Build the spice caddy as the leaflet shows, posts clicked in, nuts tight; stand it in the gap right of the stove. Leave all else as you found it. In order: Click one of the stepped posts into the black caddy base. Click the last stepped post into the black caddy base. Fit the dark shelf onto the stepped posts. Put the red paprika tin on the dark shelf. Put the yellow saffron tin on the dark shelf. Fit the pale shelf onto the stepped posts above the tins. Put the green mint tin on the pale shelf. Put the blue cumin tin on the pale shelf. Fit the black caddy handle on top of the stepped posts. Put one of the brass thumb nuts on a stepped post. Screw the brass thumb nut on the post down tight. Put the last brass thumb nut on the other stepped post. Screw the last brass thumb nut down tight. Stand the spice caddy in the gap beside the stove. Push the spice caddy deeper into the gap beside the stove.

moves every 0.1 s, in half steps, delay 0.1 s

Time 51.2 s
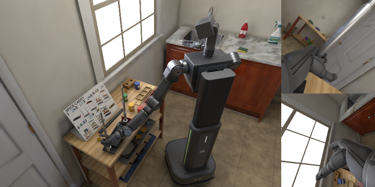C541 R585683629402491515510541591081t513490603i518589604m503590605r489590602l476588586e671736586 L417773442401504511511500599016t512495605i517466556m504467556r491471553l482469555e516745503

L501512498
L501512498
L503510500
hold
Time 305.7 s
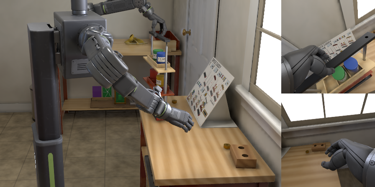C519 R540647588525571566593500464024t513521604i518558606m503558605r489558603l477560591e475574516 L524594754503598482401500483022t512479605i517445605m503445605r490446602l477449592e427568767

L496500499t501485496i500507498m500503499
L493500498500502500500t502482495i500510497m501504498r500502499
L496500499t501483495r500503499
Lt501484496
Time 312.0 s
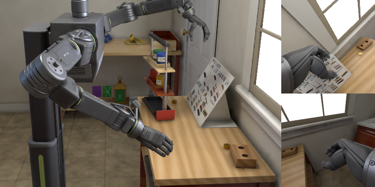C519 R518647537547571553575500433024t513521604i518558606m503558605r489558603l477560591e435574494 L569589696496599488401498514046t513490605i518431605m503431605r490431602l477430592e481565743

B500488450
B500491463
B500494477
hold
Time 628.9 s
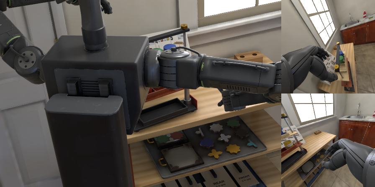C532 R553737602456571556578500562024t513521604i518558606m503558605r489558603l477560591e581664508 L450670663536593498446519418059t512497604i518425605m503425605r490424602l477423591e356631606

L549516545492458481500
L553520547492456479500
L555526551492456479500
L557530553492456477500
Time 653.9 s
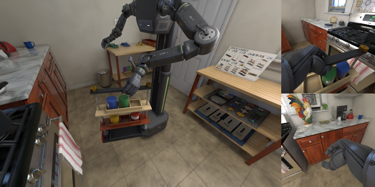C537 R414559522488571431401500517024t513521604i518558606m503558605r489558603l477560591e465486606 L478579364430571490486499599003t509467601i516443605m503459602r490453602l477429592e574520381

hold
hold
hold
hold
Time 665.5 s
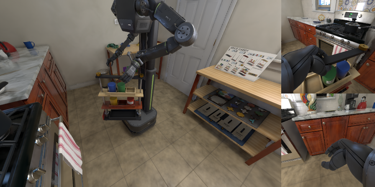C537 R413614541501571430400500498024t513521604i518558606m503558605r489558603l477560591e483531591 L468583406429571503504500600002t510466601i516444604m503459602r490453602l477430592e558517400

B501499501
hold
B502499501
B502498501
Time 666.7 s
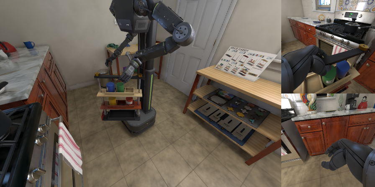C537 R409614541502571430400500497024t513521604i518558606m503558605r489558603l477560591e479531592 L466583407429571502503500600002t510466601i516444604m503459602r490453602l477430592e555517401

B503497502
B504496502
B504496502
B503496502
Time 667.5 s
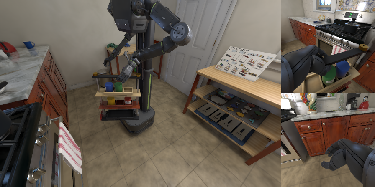C537 R405614541503571430400500496024t513521604i518558606m503558605r489558603l477560591e474531592 L463583407429571501502500600002t510466601i516444604m503459602r490453602l477430592e553517402

B504496502
B504496502
B504496502
B503496502
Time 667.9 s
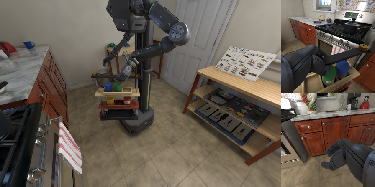C537 R402614540503571430400500495024t513521604i518558606m503558605r489558603l477560591e471531592 L461583407429571501501500600002t510466601i516444604m503459602r490453602l477430592e551517403

B503496502
B504497502
B504497502
B503497502
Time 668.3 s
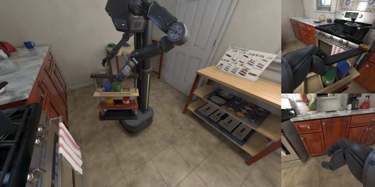C537 R400614540504571430400500494024t513521604i518558606m503558605r489558603l477560591e468531593 L460583408429571501500500600002t510466601i516444604m503459602r490453602l477430592e549517404

B503496502
B503497501
B503497501
B503497501
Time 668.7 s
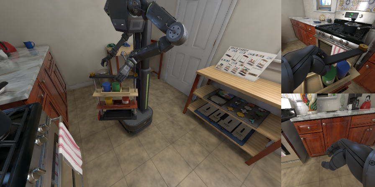C537 R397614540504571430400500494024t513521604i518558606m503558605r489558603l477560591e466531593 L458583408429571500500500600002t510466601i516444604m503459602r490453602l477430592e548517404

B502497502
B502498502
B502498501
B502498501
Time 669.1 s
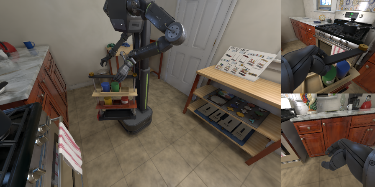C537 R396614540505571430400500493024t513521604i518558606m503558605r489558603l477560591e464531593 L457583408429571500499500600002t510466601i516444604m503459602r490453602l477430592e547517405

B502498501
hold
B501499500
hold
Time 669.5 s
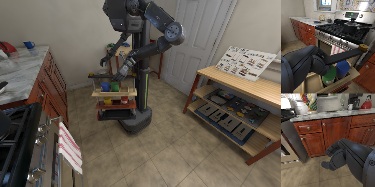C537 R395614540505571430400500493024t513521604i518558606m503558605r489558603l477560591e463531593 L456583408429571500499500600002t510466601i516444604m503459602r490453602l477430592e546517405

B501499501
hold
hold
B506494503
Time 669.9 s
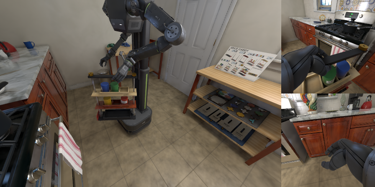C537 R394614539505571430400500493024t513521604i518558606m503558605r489558603l477560591e462531593 L456583408429571500499500600002t510466601i516444604m503459602r490453602l477430592e546517405

B516483509
B525474514
B527473514
B521479511
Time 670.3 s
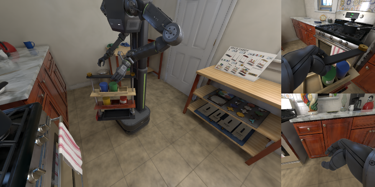C537 R386613539506571430400499491024t513521604i518558606m503558605r489558603l477560591e451531594 L452583408429571498497500600002t509466601i516444604m503459602r490453602l477430592e539517408

L502488500 B510490505
hold
B499500500
B500499501
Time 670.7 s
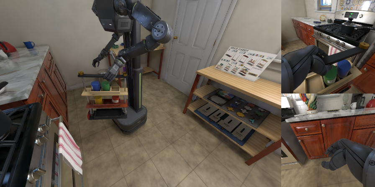C537 R376614538508571430401500489024t513521604i518558606m503558605r489558603l477560591e443531594 L443583409429570496495500600001t510466601i516444604m503459602r490453602l477430592e534516410

B502498502
B504497502
B505495502
B505495502
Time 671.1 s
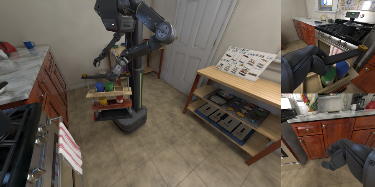C537 R375614537508571430401500488024t513521604i518558606m503558605r489558603l477560591e440531594 L444583409430572496494500600002t509466601i515443604m503459602r490453602l476430592e533517410

B505495502
B505495503
B505494504
B506493504
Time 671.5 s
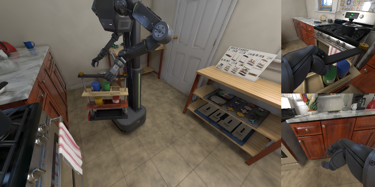C537 R372614537509571430401500488024t513521604i518558606m503558605r489558603l477560591e437531594 L441583409429570496493500600001t510465601i516444604m503459602r490453602l477430592e530517411

B507493503
B507493503
B507492504
B507492505
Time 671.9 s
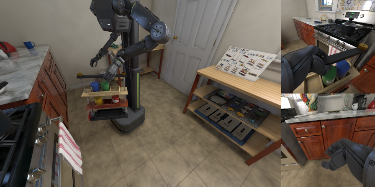C537 R367614536509571430401500486024t513521604i518558606m503558605r489558603l477560591e432531594 L438583409430571495492500600001t510465601i516444604m503459602r490453602l477430592e527517412

B508493504
B508493504
B507492504
B507492504
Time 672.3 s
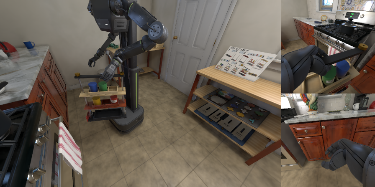C537 R362614535510571431401500485024t513521604i518558606m503558605r489558603l477560591e426531594 L435583409430571494491500600001t510465601i516444604m503459602r490453602l477430592e524517413

B507493504
B507493504
B506493503
B506494503
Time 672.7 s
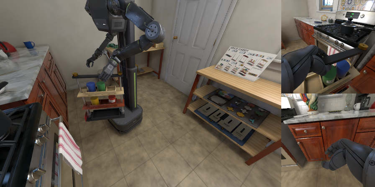C537 R357614534511571431401500484024t513521604i518558606m503558605r489558603l477560591e420531594 L431583409430571493490500599001t510465601i516444604m503459602r490453602l477430592e521517415

B505495503
B505495503
B504495502
B504496502
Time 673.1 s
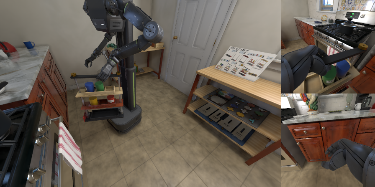C537 R354614534512571431401500483024t513521604i518558606m503558605r489558603l477560591e416531594 L429583409430571493489500599001t510465601i516444604m503459602r490453602l477430592e518517415

B503497502
B503498502
B502498501
hold
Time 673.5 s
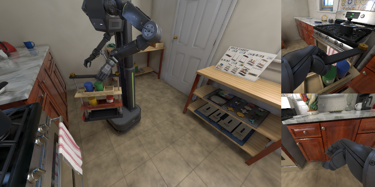C537 R352614533512571431402500482024t513521604i518558606m503558605r489558603l477560591e414531594 L427583409430571492488500599001t510465601i516444604m503459602r490453602l477430592e517517416

hold
hold
hold
B501499500
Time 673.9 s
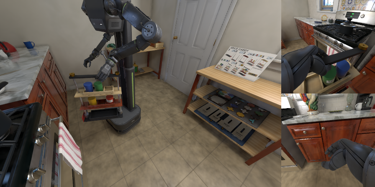C537 R351614533512571431402500482024t513521604i518558606m503558605r489558603l477560591e413531594 L427583409430571492488500599001t510465601i516444604m503459602r490453602l477430592e516517416

hold
B501499501
B501498501
B502498501
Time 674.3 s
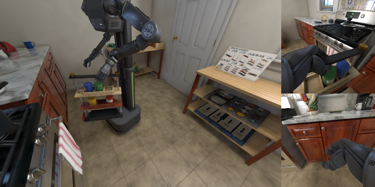C537 R351614533512571431402500482024t513521604i518558606m503558605r489558603l477560591e413531594 L427583409430571492488500599001t510465601i516444604m503459602r490453602l477430592e516517416

B502498501
B502498501
B502497501
B503497502
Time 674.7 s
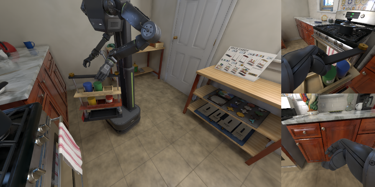C537 R350614533513571431402500482024t513521604i518558606m503558605r489558603l477560591e411531594 L426583409430571492488500599001t510465601i516444604m503459602r490453602l477430592e515517416

B503497502
B503497502
B503497501
B503497502
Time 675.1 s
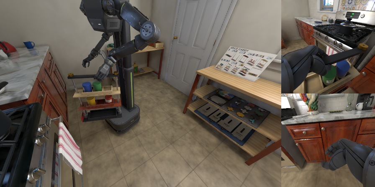C537 R348614532513571431402500481024t513521604i518558606m503558605r489558603l477560591e409531594 L424583409430571491487500599001t510465601i516444604m503459602r490453602l477430592e514517417

B503497502
B503497502
B504496502
B504496502
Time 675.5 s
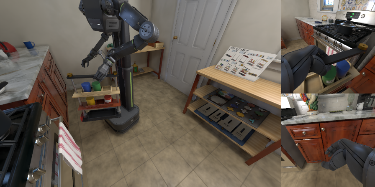C537 R346614532513571431402500481024t513521604i518558606m503558605r489558603l477560591e407531593 L423583409430571491487500599001t510465601i516444604m503459602r490453602l477430592e512517417

B504496502
B504496502
B504496502
B503496502
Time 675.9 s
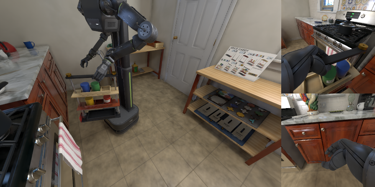C537 R343614531514571431402500480024t513521604i518558606m503558605r489558603l477560591e404531593 L421583409430571491486500599001t510465601i516444604m503459602r490453602l477430592e511517418

B503496502
B504496502
B504496502
B504497502
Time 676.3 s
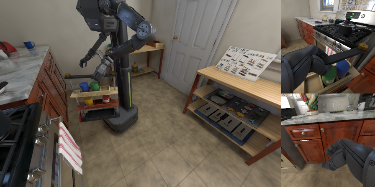C537 R341614531514571431402500480024t513521604i518558606m503558605r489558603l477560591e401531593 L420583409430571490486500599001t510465601i516444604m503459602r490453602l477430592e509517418

B503497502
B503496502
B503496502
B504497502
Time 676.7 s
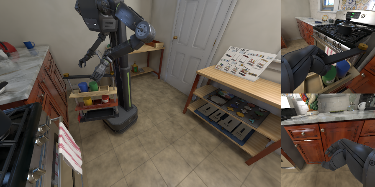C537 R338614530515571431402500479024t513521604i518558606m503558605r489558603l477560591e398531593 L418583408430571490485499599001t510465601i516444604m503459602r490453602l477430592e507517419

B504497502
B503497501
B502497501
B502497501
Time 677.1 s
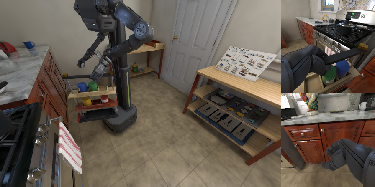C537 R336614530515571431402500479024t513521604i518558606m503558605r489558603l477560591e396531593 L416583408430571489484500599001t510465601i516444604m503459602r490453602l477430592e506517419

B503497502
B503498502
B502498501
B501498501
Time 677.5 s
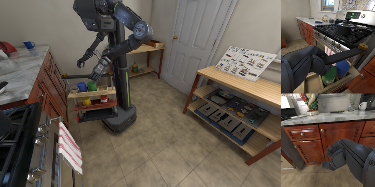C537 R334614529515571431402500478024t513521604i518558606m503558605r489558603l477560591e394531592 L415583408430571489484500599001t510465601i516444604m503459602r490453602l477430592e504517419

B501498501
B502499501
hold
B501499500
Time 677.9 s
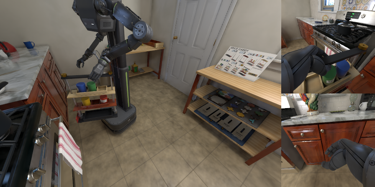C537 R333614529515571431402500478024t513521604i518558606m503558605r489558603l477560591e392531592 L415583408430571489484500599001t510465601i516444604m503459602r490453602l477430592e504517419

hold
hold
B502498501
B509491505
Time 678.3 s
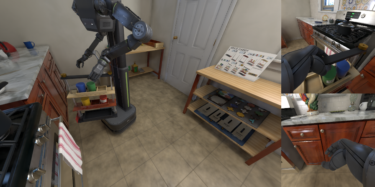C537 R333614529515571431402500478024t513521604i518558606m503558605r489558603l477560591e392531592 L414583408430571489484500599001t510465601i516444604m503459602r490453602l477430592e503517419

B519480511
B526473515
B526473514
B519481510
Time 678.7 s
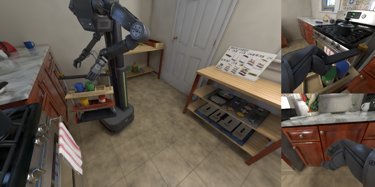C537 R320614526518571432403500475024t513521604i518558606m503558605r489558603l477560591e374531590 L406583408431571487480500598001t510466601i516444604m503459602r490453602l476430592e493517422

B508492504
B501499501
Lt509466475l500501500 B500500500
B501499501
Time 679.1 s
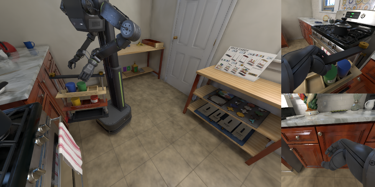C537 R315614524519571432404500473024t513521604i518558606m503558605r489558603l477560591e372531590 L401583407430570485479500598000t511465600i516445604m503459602r490453602l477430592e490516423

B502498501
B503496502
B505495502
B505495502
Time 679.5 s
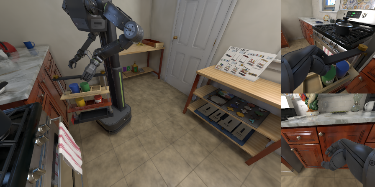C537 R314614524519571432404500473024t513521604i518558606m503558605r489558603l477560591e369531590 L402583407432572486479499598001t509465601i515444604m503459602r490453602l476431592e489517423

B505495503
B505494503
B506494503
B507494504
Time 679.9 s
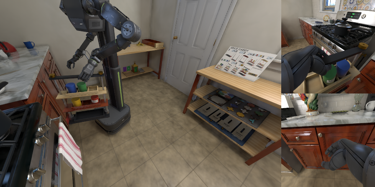C537 R311614522519571433404500472024t513521604i518558606m503558605r489558603l477560591e366531589 L399583407431570485478499598000t510465601i516444604m503459602r490453602l476431592e487517423

B507493504
B507492504
B507492504
B507493504
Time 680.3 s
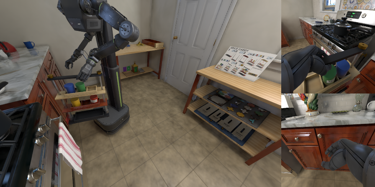C537 R306614521520571433404500471024t513521604i518558606m503558605r489558603l477560591e361531588 L395583406431571484477499597000t510465601i516444604m503459602r490453602l476431592e484517424

B507493504
B507492504
B508492504
B508493504
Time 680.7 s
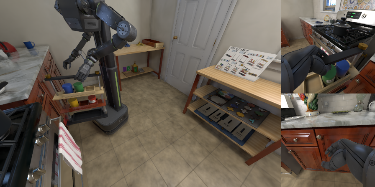C537 R302614520521571433405500470024t513521604i518558606m503558605r489558603l477560591e355531588 L393583406431571483476500597000t510465601i516444604m503459602r490453602l476431592e480517424

B507493504
B506493504
B506493503
B506494503
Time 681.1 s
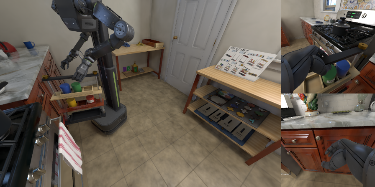C537 R297614518522571433405500469024t513521604i518558606m503558605r489558603l477560591e350531587 L389583405432571482475499597000t510465601i516444604m503459602r490453602l476431592e477517425

B505495503
B505495503
B504495502
B504496502
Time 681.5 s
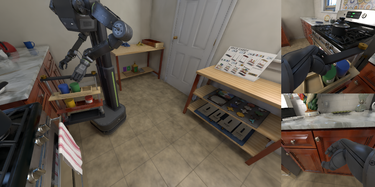C537 R293614516522571433405500468024t513521604i518558606m503558605r489558603l477560591e345531586 L386583405432571482474500596000t510465601i516444604m503459602r490453602l476431592e474517425

B503497502
B502498501
B501499501
hold
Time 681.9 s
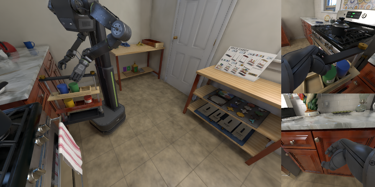C537 R291614516523571434405500467024t513521604i518558606m503558605r489558603l477560591e343531585 L385583405432571481473499596000t510465601i516444604m503459602r490453602l476431592e473517426

B501499500
hold
hold
B501499501
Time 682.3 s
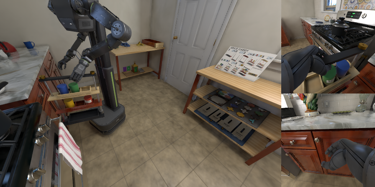C537 R291614516523571434405500467024t513521604i518558606m503558605r489558603l477560591e343531585 L385583405432571481473499596000t510465601i516444604m503459602r490453602l476431592e472517426

hold
B502498501
hold
B502498501
